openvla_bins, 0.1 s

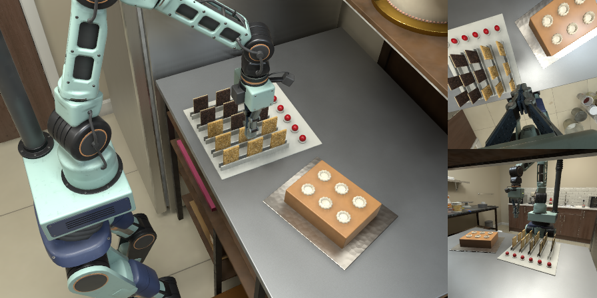R 68 -46 1280, -1 64 77, 42 70 -58, 0. Base. Camera 1140, 1 -64 -77

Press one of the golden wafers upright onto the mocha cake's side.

134 120 143 128 128 128 0 128 128 128
